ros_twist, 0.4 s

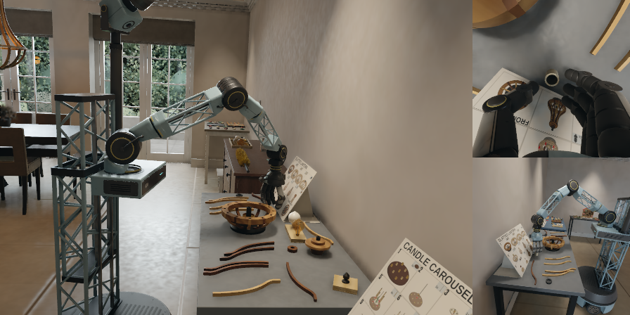R 702 422 63, 1 0 -100, -59 81 0, 46, tips 0 -36 176, 30 33 178, 0 33 178, -30 33 178. Base. Camera 655 -1475 674, -8 98 -20, 99 10 5

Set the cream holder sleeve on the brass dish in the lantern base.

twist: {linear: {x: 0.000, y: -0.002, z: -0.061}, angular: {x: 0.00, y: 0.00, z: 0.00}}
gripper: {position: 0.046}
thumb: {thumb_x: 0.000, thumb_y: 0.000, thumb_z: 0.000}
index: {index_x: 0.000, index_y: 0.000, index_z: 0.000}
middle: {middle_x: 0.000, middle_y: 0.000, middle_z: 0.000}
ring: {ring_x: 0.000, ring_y: 0.000, ring_z: 0.000}
cmd_vel: {linear: {x: 0.000, y: 0.000}, angular: {z: 0.000}}
